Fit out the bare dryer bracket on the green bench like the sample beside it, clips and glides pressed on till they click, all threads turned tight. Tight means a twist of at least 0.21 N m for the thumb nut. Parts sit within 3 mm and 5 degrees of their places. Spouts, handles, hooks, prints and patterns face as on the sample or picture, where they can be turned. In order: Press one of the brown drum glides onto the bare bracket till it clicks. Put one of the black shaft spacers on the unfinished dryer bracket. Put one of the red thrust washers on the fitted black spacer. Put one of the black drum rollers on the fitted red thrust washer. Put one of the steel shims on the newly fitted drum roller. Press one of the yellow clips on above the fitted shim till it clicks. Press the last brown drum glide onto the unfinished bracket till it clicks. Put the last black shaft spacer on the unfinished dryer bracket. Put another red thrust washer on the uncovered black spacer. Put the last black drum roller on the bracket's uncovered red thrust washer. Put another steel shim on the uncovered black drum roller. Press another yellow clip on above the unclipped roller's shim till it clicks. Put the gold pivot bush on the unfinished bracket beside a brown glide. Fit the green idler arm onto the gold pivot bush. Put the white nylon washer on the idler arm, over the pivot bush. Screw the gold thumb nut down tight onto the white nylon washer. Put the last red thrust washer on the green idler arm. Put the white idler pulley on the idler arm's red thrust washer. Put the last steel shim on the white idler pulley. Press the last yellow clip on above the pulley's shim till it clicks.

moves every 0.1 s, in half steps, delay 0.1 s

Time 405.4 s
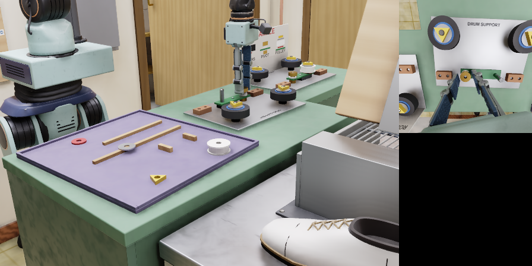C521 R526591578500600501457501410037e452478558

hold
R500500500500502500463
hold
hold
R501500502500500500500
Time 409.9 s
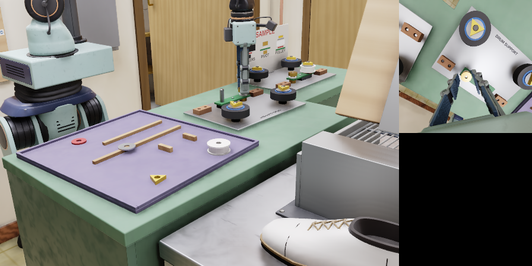C521 R527592579501600500509500400036e458475609

R499500498501492502500
R500500500500454500500
R500500500500412500500
R499500498500394500500
R499500498500390500500
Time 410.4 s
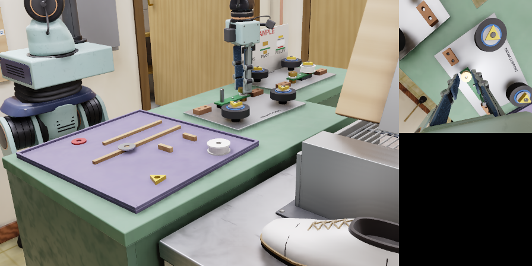C521 R526592579500600500551500414036e457474606

R500500500500392500500
R500500500500392500500
R500500500500392500500
R500500500500390500500
R500500500500390500500
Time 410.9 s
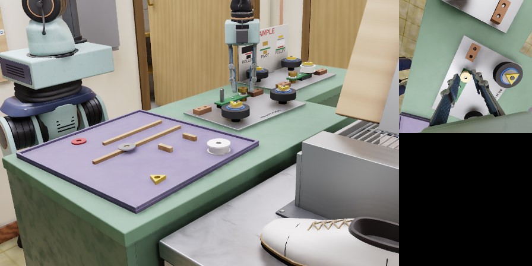C521 R526592579500600500600500500036e456472596

R499500498500390500500
R499500498500392500500
R500502500500390500500
R500502500500390500500
R500500500500392500500
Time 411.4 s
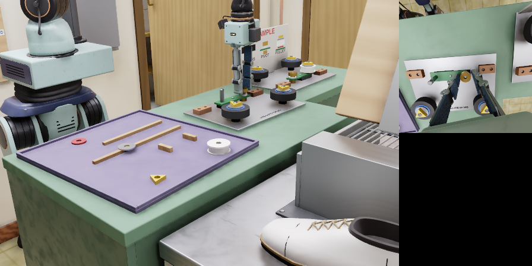C521 R526592579500600500551500586036e455471587

R500500500500390500500
R500500500500390500500
R500500500500392500500
R500500500500390500500
R500502500500390500500
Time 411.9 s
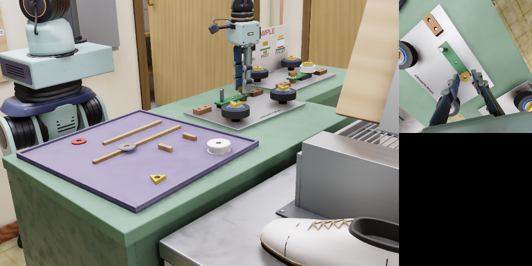C521 R526592579500600501452500588036e454471578

R500500500500390500500
R500500500500392500500
R500500500500392500500
R500502500500390500500
R500500500500390500500
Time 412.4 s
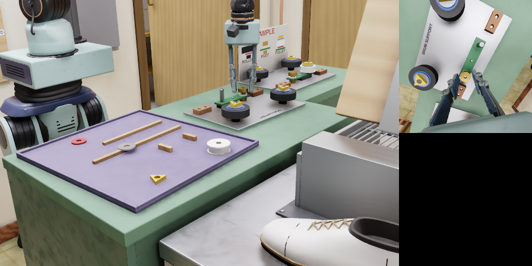C521 R526592579500600501400500503036e453474568

R500500500500392500500
R500500500500390500500
R500502500500392500500
R500502500500398500500
R500500500500438500500
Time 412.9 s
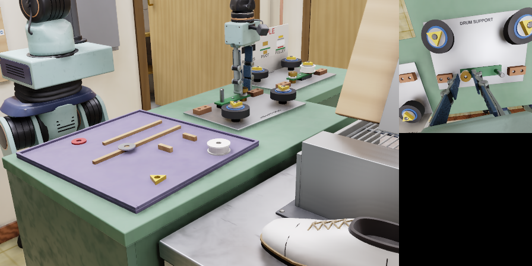C521 R527592579500600501445500416036e453478559

R500500500500476500500
hold
R500500500500500500464
hold
hold
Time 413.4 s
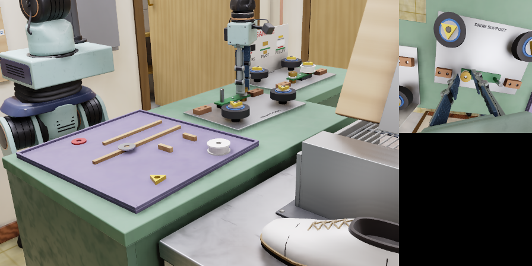C521 R527592579500600500463500407034e452480557

hold
hold
hold
hold
hold
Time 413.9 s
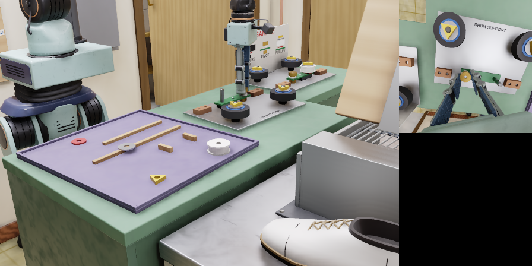C521 R527592578500600500462500407028e452480557

R498500501500546500500
R498500501500592500500
R498500501500608500500
R498500501500612500500
R498500501500610500500
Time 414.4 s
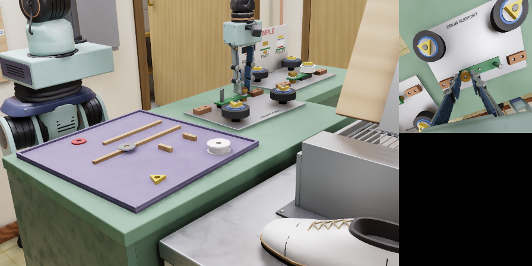C521 R527592578500600500414500449028e453477562

R498500501500608500500
R498500501500610500500
R498498501500610500500
R498498501500610500500
R498498501500610500500
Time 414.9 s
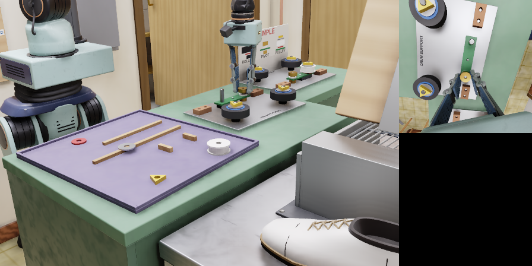C521 R526592578500600501412500548028e453473571

R498498501500610500500
R498498501500608500500
R498498501500612500500
R499498503500610500500
R499498503500608500500
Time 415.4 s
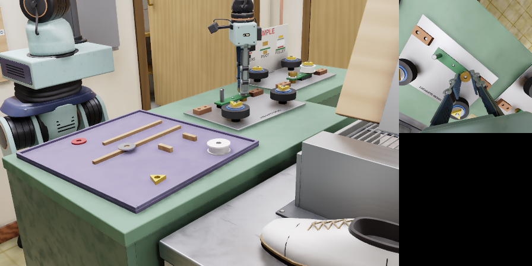C521 R526592578500600501497499600028e454471580

R499498503500610500500
R499498503500610500500
R499498503500610500500
R499498503500610500500
R499498503500610500500
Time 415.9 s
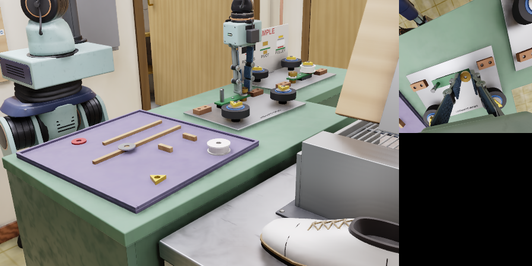C521 R526592578500600500584500554028e455471589

R499498503500610500500
R499498503502610499500
R499498503502608499500
R499498503500608500500
R499498503500610500500
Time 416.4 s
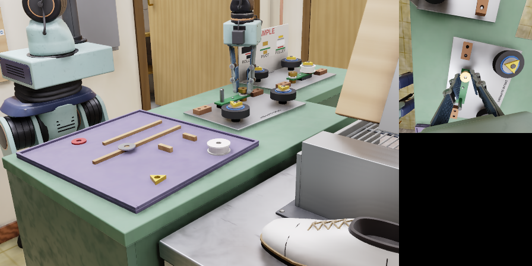C521 R526592578500600501589500455028e457472598

R499496503500610500500
R499496503500610500500
R499496503500602500500
R501496502500564500500
hold
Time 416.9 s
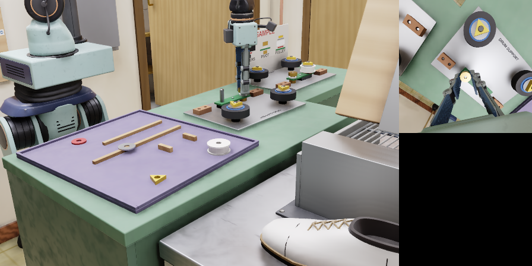C521 R526592578500600500514500401028e458475607

hold
hold
R499496503500500500510
R501496502500500500509
hold
R499498498500498500500
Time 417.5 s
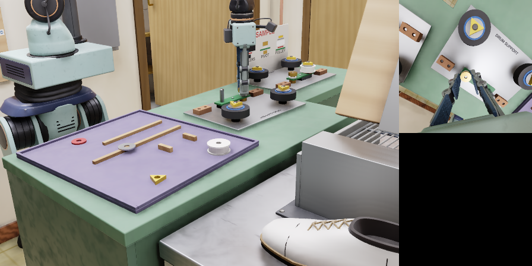C521 R526592579500600500509500400036e458475608

R499502498500474500500
R500502500500430500500e499494484
R500500500500402500500
R499500498500390500500
R499500498500390500500
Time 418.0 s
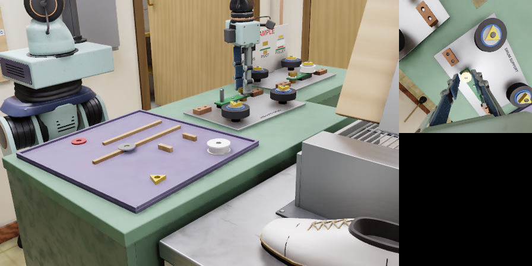C521 R527592579501600500551500414037e457474605

R500500500500390500500
R500500500500390500500
R500500500500390500500
R500500500500390500500
R500500500500392500500
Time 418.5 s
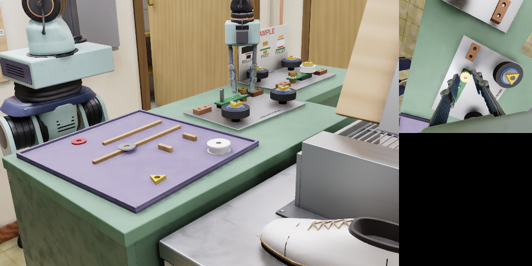C521 R526592579500600501600500500037e456471595

R500500500500390500500
R500500500500390500500
R500500500500392500500
R500500500500390500500
R500500500500390500500
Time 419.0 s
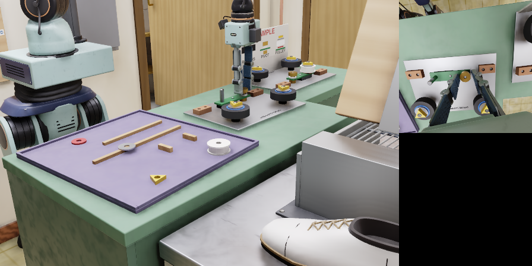C521 R526592579500600500551500586037e455471586

R500502500500390500500
R500502500500390500500
R500500500500390500500
R497500499500392500500
R497500499500392500500
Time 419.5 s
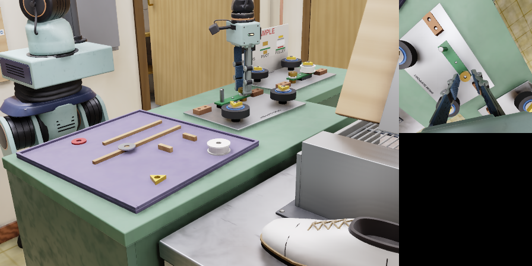C521 R527592579500600500452500587037e454472577

R500500500500390500500
R500500500500392500500
R500502500500390500500
R500500500500390500500
R500500500500390500500
